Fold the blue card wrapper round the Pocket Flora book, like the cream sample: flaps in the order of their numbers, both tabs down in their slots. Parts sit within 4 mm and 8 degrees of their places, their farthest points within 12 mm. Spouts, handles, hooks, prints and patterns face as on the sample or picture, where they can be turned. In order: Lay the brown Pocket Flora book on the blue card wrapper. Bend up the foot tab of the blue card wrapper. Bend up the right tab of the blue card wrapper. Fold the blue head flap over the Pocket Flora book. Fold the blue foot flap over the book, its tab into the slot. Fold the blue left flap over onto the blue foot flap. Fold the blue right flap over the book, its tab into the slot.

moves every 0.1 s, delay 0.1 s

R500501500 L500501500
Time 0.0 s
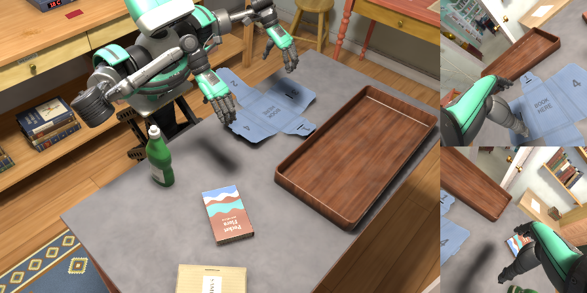C548 R497693459501600501573500432096t515488623i521606624m504606625r487607622l472604602e406680444 L550701532501600500427501568096t515512623i521394624m504394625r487393622l472396602e544696622

Lt500501499i500498499
Lt500508497i500491496m500495498r500498499
Lt499515492i500484491m500490494r500492495l499495497
Lt500520487i500479485m500482487r500485490l499489492
Lt499516487i500483488m500482486r500483488l498482484
Lt500510491i500490490m500487490l499487488
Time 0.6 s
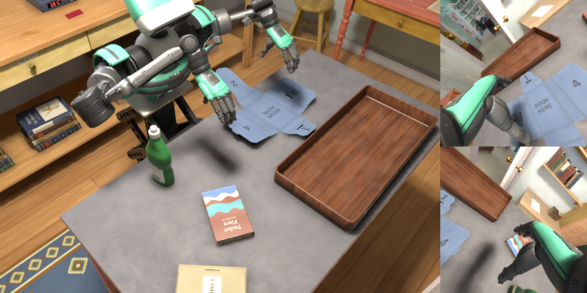C548 R497693459501600501573500432096t515488623i521606624m504606625r487607622l472604602e406680444 L550701532501600500427501568096t515526616i521381618m504384619r487385617l471391599e544696622

Lt500504495i500495494m500493494r500492494
Lm500497498r500494495l499496495
Lt500499500i500501501m500500501r500498499l500499498
R499497500 L504503501500502500500t500496504i500505504m500505504r500504503l501502502
R499492500 L510505503500506499500t500496505m500505505r500505504
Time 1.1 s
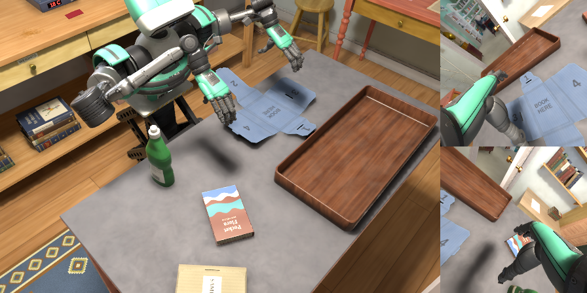C548 R497693459501600501573500432096t515488623i521606624m504606625r487607622l472604602e406680444 L550701532501600500427501568096t515536606i521371607m504370609r487370606l470377586e544696622

R500484501 L519508505500511498500t500496504i500504503m500504503
R501477501 L527510507500516497500t500498501m500501500
R500473501 L532512508500518496500t500490505i500506504m500503501
R500473500 L533512509500518496500t500499500i500501500m500501500
R500476500 L532512508501518496500t500495503i500503501m500503501
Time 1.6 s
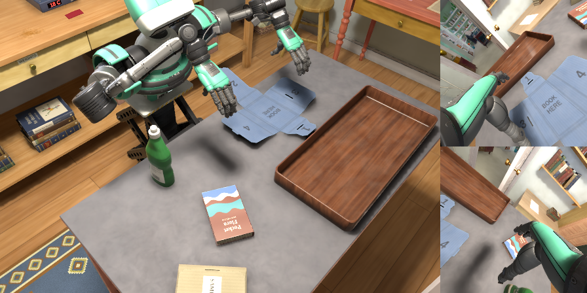C548 R497683459501600501573500432096t515488623i521606624m504606625r487607622l472604602e409676446 L561705534504600500444503582096t515529612i521377613m504376613r487375610l471381591e541699629

R500480500 L532512508501519496500t500504498i500497498m500499500
R499487500 L532512508500519497500
L533512508500519497500t500504498
R500500500 L532512508500519496500i500499500
L532513508501519496500
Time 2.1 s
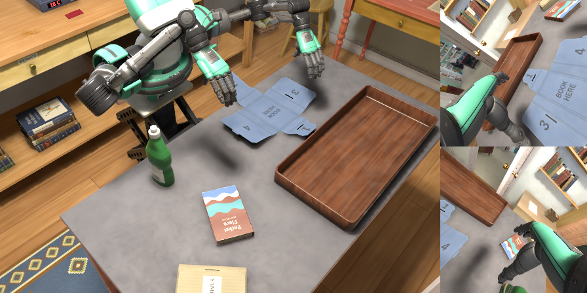C548 R497674459501600501573500432096t515488623i521606624m504606625r487607622l472604602e411672448 L577710538509600499471504596096t515530612i521377612m504376613r487375610l471381591e539701632

L532513508501518496500
L532512508501518496500
L532512508500519496500
L532512508500519496500
L533512508501519495500e511499474
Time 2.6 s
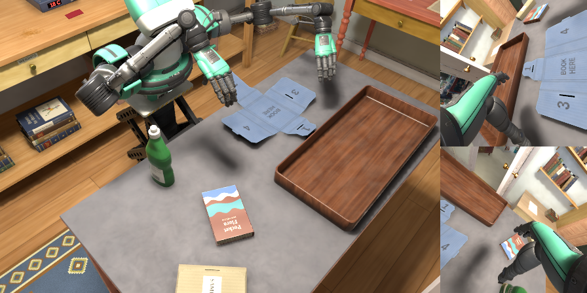C548 R497674459501600501573500432096t515488623i521606624m504606625r487607622l472604602e411672448 L594716542515599496505503600096t515531612i521376612m504376613r487375610l471381590e543703625

L533512508501519495500e511497470
L531511507501517496500e511495466
L528511507501516496500e509493465
L520508505501511497500
L510504503500506498500
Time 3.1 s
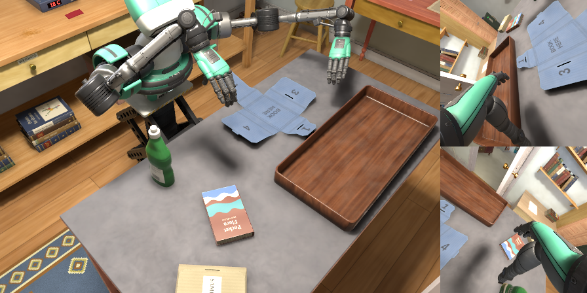C548 R497674459501600501573500432096t515488623i521606624m504606625r487607622l472604602e411672448 L612722546519598491540501591096t515531612i521376612m504376613r487375610l471381590e548702610

L503502502
hold
hold
hold
L500501500
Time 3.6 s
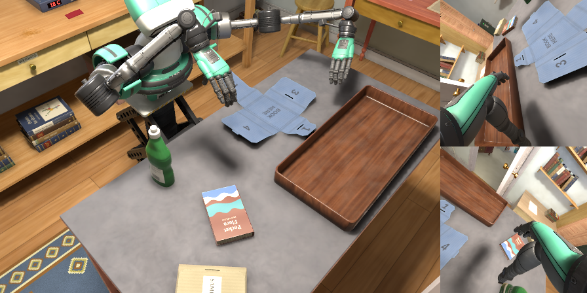C548 R497674459501600501573500432096t515488623i521606624m504606625r487607622l472604602e411672448 L615723547520597490545500589096t515531612i521376612m504376613r487375610l471381590e549701606

hold
hold
R499502501
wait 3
B500499497
B500495489
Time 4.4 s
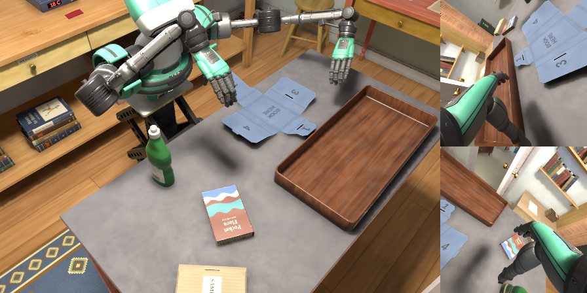C548 R497675459501600501573500432096t515488623i521606624m504606625r487607622l472604602e411672448 L615723547520597490545500589096t515531612i521376612m504376613r487375610l471380590e549701606

B499490477
B498484465
B497479454
B497475444
B496472436
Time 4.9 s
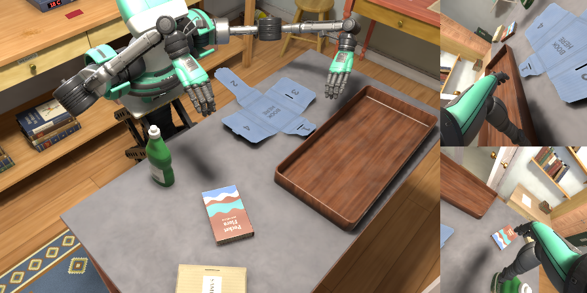C548 R479675448501600501565500424096t515488623i521606624m504606625r487607622l472604602e395672446 L607723521519597487555500583096t515531612i521376612m504376613r487375610l471380590e548701590

B496470429
B495467424
B495466421
B495465420
B495465419
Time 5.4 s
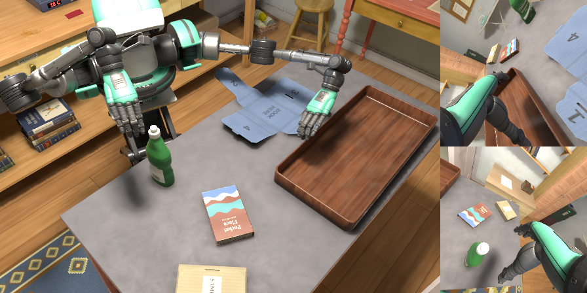C548 R438675430501600501544500410096t515488623i521606624m504606625r487607622l472604602e353672450 L580724471515597483574500568096t515531612i521376612m504376613r487375610l471380590e538701549

B495465421
B495467425
L500500502500500500500 B495470431
B496473438
B497477446
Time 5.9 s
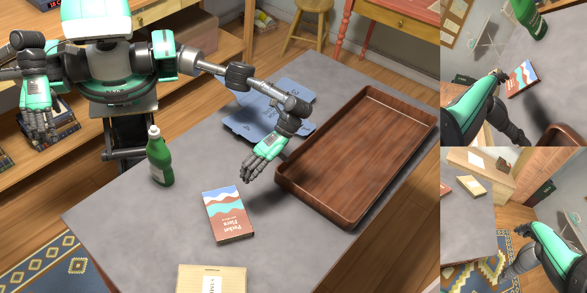C548 R382675423501600500516500401096t515488623i521606624m504606625r487607622l472604602e310672465 L529723420510597480591500542096t515531612i521376612m504376613r487375610l471380590e515701510

L502502501 B498481456
R502501500 B499486467
B499490479
B500496490
hold
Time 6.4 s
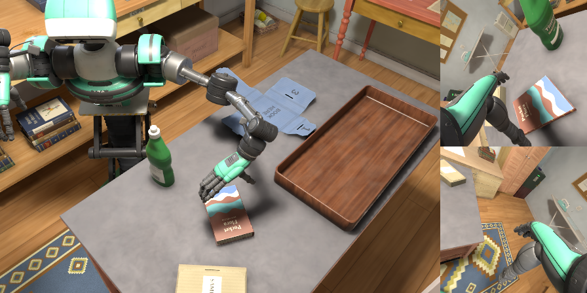C548 R358675426502600500503500400096t515488623i521606624m504606625r487607622l472604602e290672478 L504723403507597479595499531096t515531612i521376612m504376613r487375610l471380590e499701492

hold
hold
hold
hold
hold
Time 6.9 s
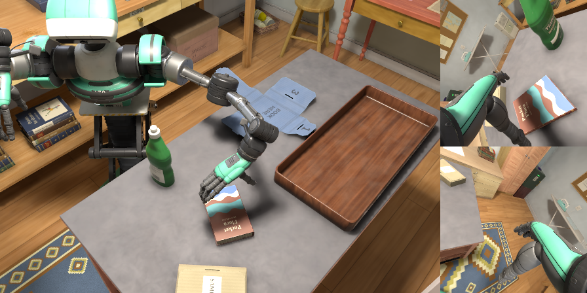C548 R359675426501600500503500400096t515488623i521606624m504606625r487607622l472604602e290672479 L505723403507597479595500531096t515531612i521376612m504376613r487375610l471380590e499701492

hold
hold
L500510500
L500521500
L500532499
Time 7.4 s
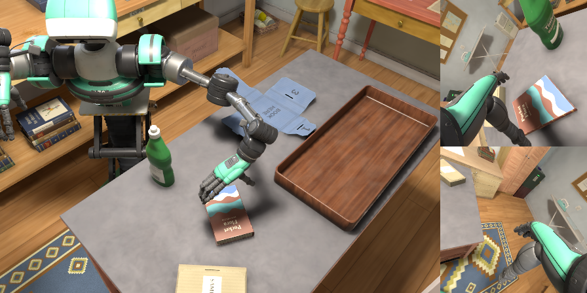C548 R359675426501600500503500400096t515488623i521606624m504606625r487607622l472604602e290672479 L504726403507597479595500530096t515531612i521376612m504376613r487375610l471380590e499702492

L500537499500501500500
L500530499
L500518500
L500508500
hold
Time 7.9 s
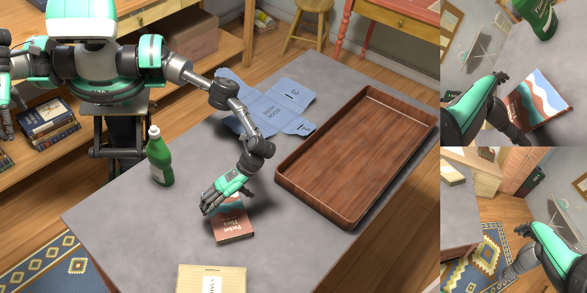C548 R359675426501600500503500400096t515488623i521606624m504606625r487607622l472604602e290672479 L504739403507597479596500530096t515531612i521376612m504376613r487375610l471380590e500708494

hold
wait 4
L499502501
hold
hold
hold
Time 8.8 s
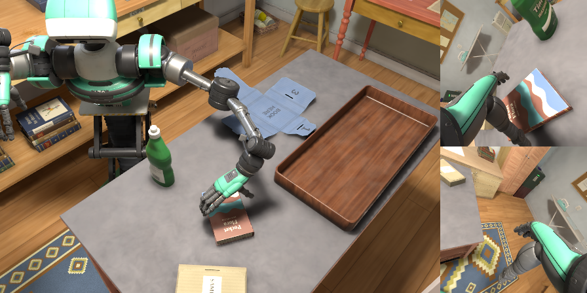C548 R359675426501600500503500400096t515488623i521606624m504606625r487607622l472604602e290672479 L504740403507597478595500530096t515531612i521376612m504376613r487375610l471380590e501708494

L500507500
L500513500
L500519500
L500521500
L499522500
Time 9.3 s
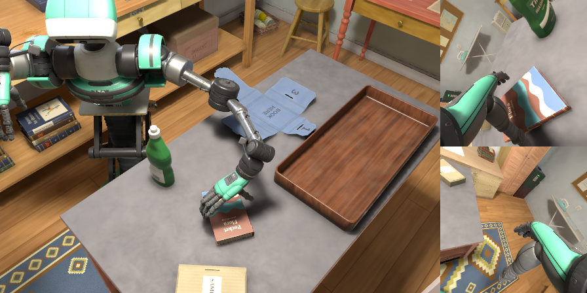C548 R359675426501600500503500400096t515488623i521606624m504606625r487607622l472604602e290672479 L504744403507597479596500530096t515531612i521376612m504376613r487375610l471380590e501710494

L499520501t500498501i500503502m500503502r500502502l501503503
L500514501t500493505i500509506m500508506r500508506l501508508
L500508500t500489507i500512508m500512508r500512508l501512510
Li500511508m500512508r500512508l500511509
L500502500t501497502i500501501r500508505l500502502
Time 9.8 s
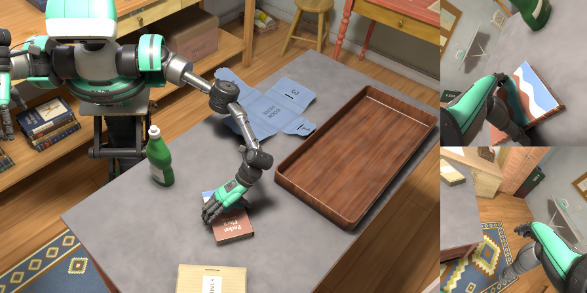C548 R359675426501600500503500400096t515488623i521606624m504606625r487607622l472604602e290672479 L504752403507597478596500530096t515525616i521383617m504383619r487382615l472388597e501713495

Lt501500499i500503500m500498498r500501501
Li500504500m500496496
Lt500492503i500509504m500502500r500501500l500502501
Lt499490504m500505503r500502501l500504502
hold
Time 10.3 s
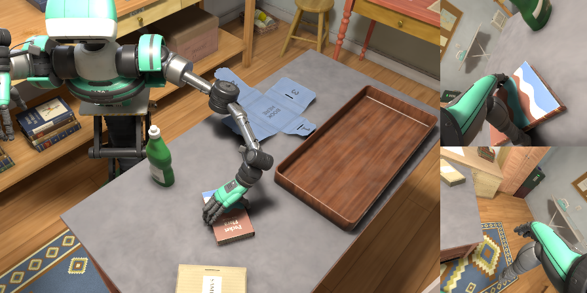C548 R359675426501600500503500400096t515488623i521606624m504606625r487607622l472604602e290672479 L504752402507597478596500530096t515523616i521385618m504386620r487388619l472392600e501713495

Lt500492503i500509504m500504502r500502501
Li500510504m500504501r500504501
Lt499493503i500511505
hold
Lt498491503i501513505m500505501
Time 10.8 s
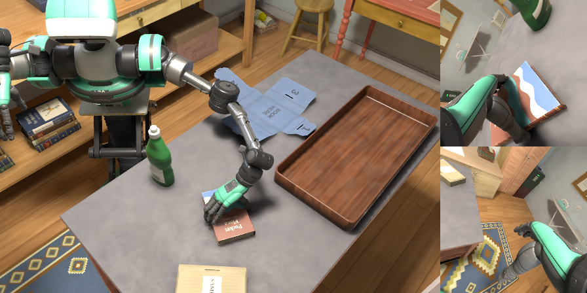C548 R359675426501600500503500400096t515488623i521606624m504606625r487607622l472604602e290672479 L504752403507597478596500530096t516519619i521385619m504388622r487389619l473399604e501713495

Lt498489503
hold
L500502500t498488503i500515505m500506501
L500497500t498487503m500507501r501505502
L500489500
L500475500t497486503i500516505m500508501r500506502
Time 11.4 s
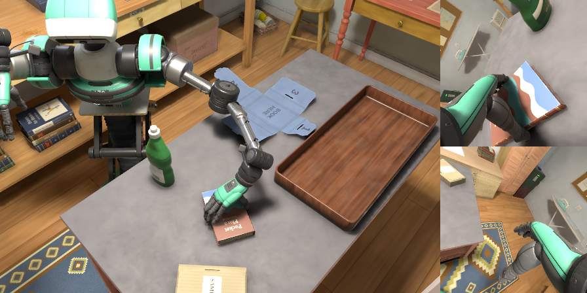C548 R359675426501600500503500400096t515488623i521606624m504606625r487607622l472604602e290672479 L504751403507598479596499530096t516518620i521385619m504388622r488388619l473399604e501713495

L499463500t497485504i500516506r500507502e500481496
L499455501e498479494
L499455501t497483504i500517506m500509502
L499466500t497481504i500518506
L500480500
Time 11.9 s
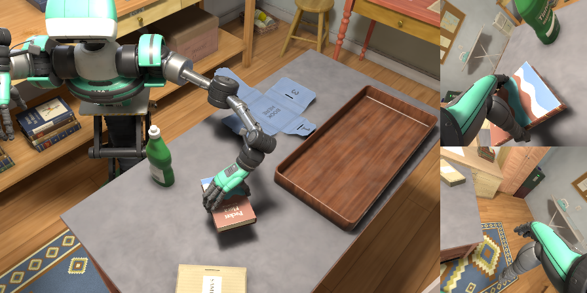C548 R359675426501600500503500400096t515488623i521606624m504606625r487607622l472604602e290672479 L504731403507597478596500530096t516519620i521385619m504388622r487389619l473398604e500705493

L500491500t496479504i500519506m501510502r500508502
L500497501
Lt496478504i500520506m500511501
Lt496477504i500521506
Lt496476505m500512502
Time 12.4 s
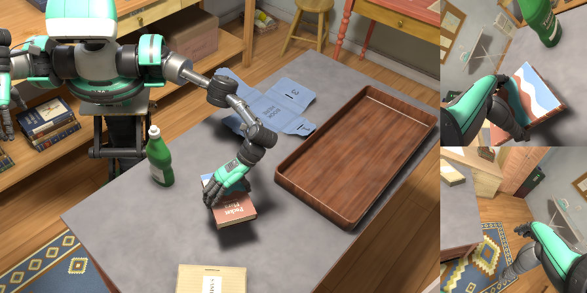C548 R359675425501600500503500400096t515488623i521606624m504606625r487607622l472604602e290672479 L504728403507597479596500530096t515518620i521386619m504388622r487389619l473398604e499703492

Lt496475504i500521506r501509503 B498502503
Lt496474505m501513502 B493505507
Lt496472505i500522507 B488509513
Lt496472505r500511503 B483513518
Lt497470505i499523507m500514502 B479517524
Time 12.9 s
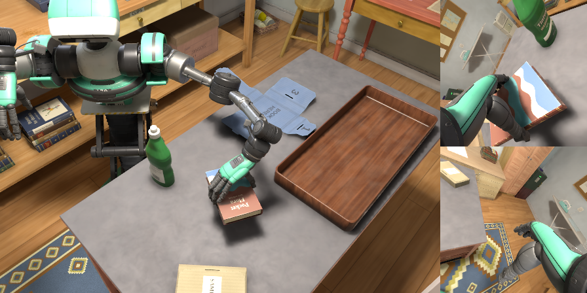C548 R362675427501600500505500400096t515488623i521606624m504606625r487607622l472604602e293672479 L508728407508597479595499531096t515518620i522387619m505388622r488388619l473398604e502703496

B474520528
Lt497468505i499525507m500515502r500512503 B470523532
B466525536
Lt496467505i500527507 B463528540
B460529544
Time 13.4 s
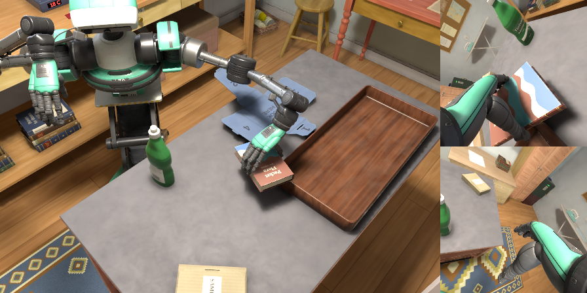C548 R389675442501600500517500401096t515488623i521606624m504606625r487607622l472604602e311672485 L536728440510597480590500543096t515518620i521386619m504388622r487389619l473398603e517703524

B458531546
B456532547
B455534548
B454534549
B454533550
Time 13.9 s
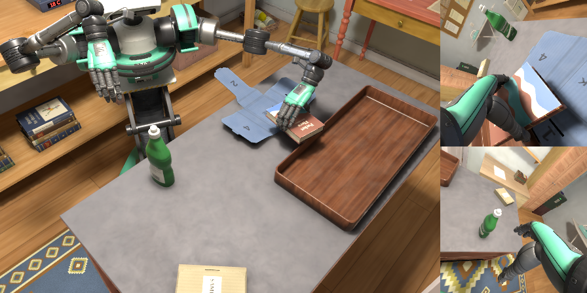C548 R421675469501600501533500406096t515488623i521606624m504606625r487607622l472604602e337672497 L567728492513597482582500558096t515518620i521387619m504389622r487389619l473398603e533703570

Li499525506m501516502r501513504 B455533549
B456532548
Lt496468504 B458531545
Lr501514504 B460529543
B463528540
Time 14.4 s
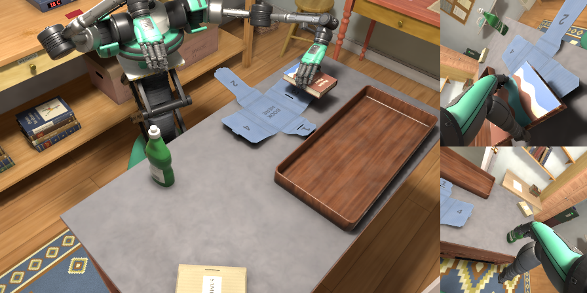C548 R448674504501600500549499413096t515488623i521606624m504606625r487607622l472604602e362672513 L587727551516597484570500571096t515518620i521387619m504389622r488389620l473397603e542703620

B467526537
Lt495469504i500525507r501516504 B472523532
B476519528
L504497498 B479516524
B482513519
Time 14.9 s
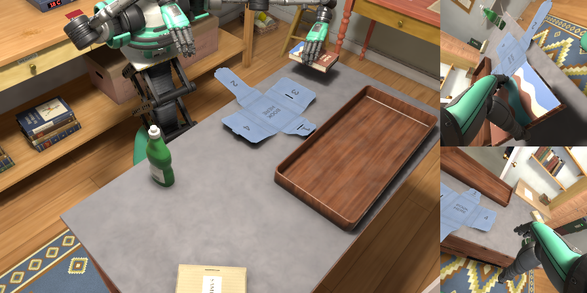C548 R466675525500600501559500420096t515488623i521606624m504606625r487607622l472604602e380672528 L598729590518598487561500579096t516518620i521386619m504388622r488388620l473397603e543703652

L504498497 B487510513
B493505507
L507501493
hold
L504499496i500526507m500517502r501517504
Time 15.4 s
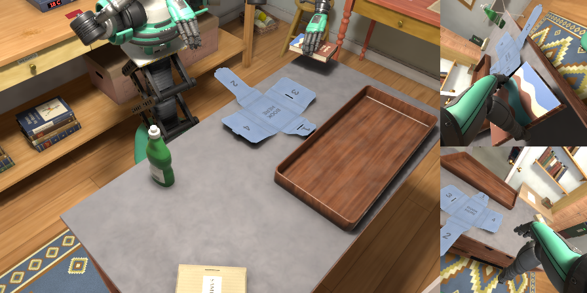C548 R469675533501600500562500422096t515488623i521606624m504606625r487607622l472604602e384672534 L599728602518597487559500581096t516518620i521386619m504388622r488388620l473397603e542702663

hold
hold
hold
hold
hold
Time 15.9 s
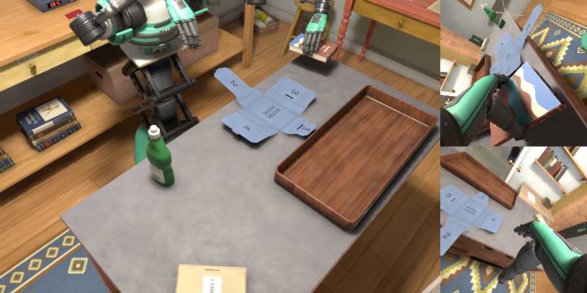C548 R469675533501600500562500422096t515488623i521606624m504606625r487607622l472604602e384672533 L599728602519597487559500581096t516518620i521386619m504388622r488388620l473397603e542702663

hold
hold
R500501499 Lm501518502r501518505
hold
Ri501500500m501500500r500484501l500495502
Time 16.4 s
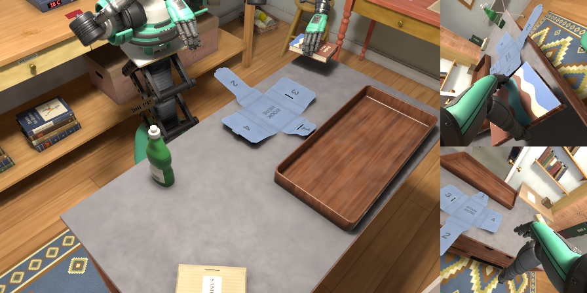C548 R469675533501600500562500422096t515488623i521606624m504606625r487607622l472604602e384672533 L599728602519597487559500581096t516518620i521386619m504388623r488388620l473397603e542702663

Ri502500500r500456492l502471507 Lr501520505
Ri502500500m502500500r502438465l506442491
Rr503453448l507442463
Rr502479458l505468455
Rl501493467
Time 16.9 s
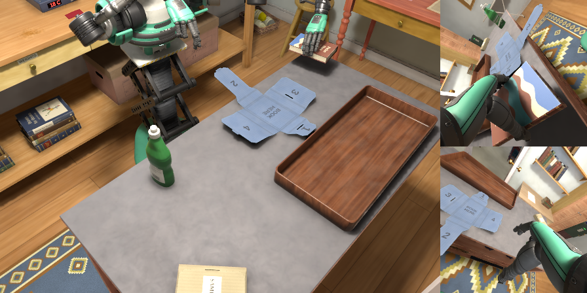C548 R469675533501600500562500422096t515488623i523606624m506606625r490540579l479539582e384672533 L599728602519597487559500581096t516518620i521386619m505388623r488389620l473397603e542702663

Rl500500490
Rr500500498l501500498
R502502499r500500498l501500498
R504505501503500499500l500501497
R507509503506500498500r500500498l500500498
R510513506510501497500l500500499e494502499
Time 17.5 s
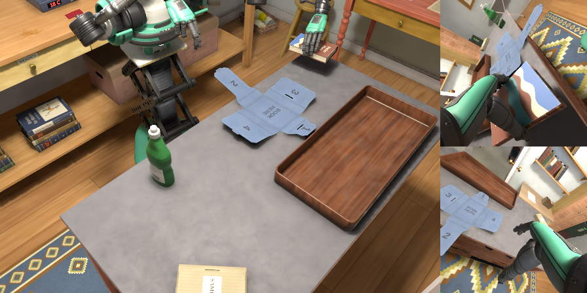C548 R469676533501600502562501422096t515488623i523606624m506606625r490539568l479539561e384673533 L599728602519597487559500581096t516518620i521386619m505388623r488389620l473397603e542702663

R513518509515501496500r500501499e493502499
R516521513519502495500r500501499e493504498
R519523517523503494500e494507497
R522523522528504493500e495510496
R525523527533504492500e495511496
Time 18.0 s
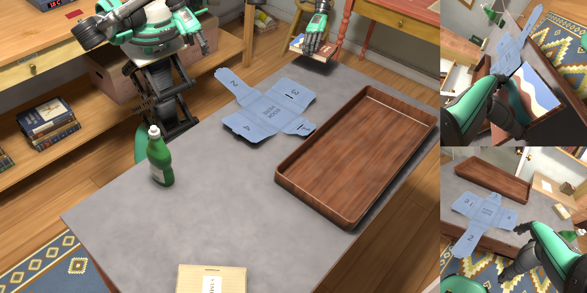C548 R476684541510595529561518422096t515488623i523606624m506606625r490540566l479539560e385677532 L599728602519597487559500581096t516518620i521386619m505388623r488389620l473397603e542702663

R528518533536505492500e496512496
R530511538540506492500e498513496
R533502541543507492500e500511497
R535494540545508493500e502512497
R536486536547509494500e503514497
